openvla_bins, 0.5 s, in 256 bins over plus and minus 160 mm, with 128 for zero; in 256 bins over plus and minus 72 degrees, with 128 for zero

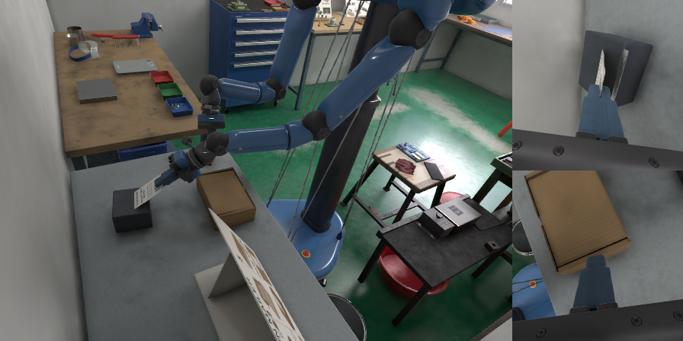R -159 -78 1122, 2 100 8, -98 3 -21, 0. L -300 39 971, -83 53 14, 47 55 69, 0. Base. Camera 1621, 11 -76 -64

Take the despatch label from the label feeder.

128 128 128 128 128 128 0 190 101 136 127 123 127 0 128 128 128
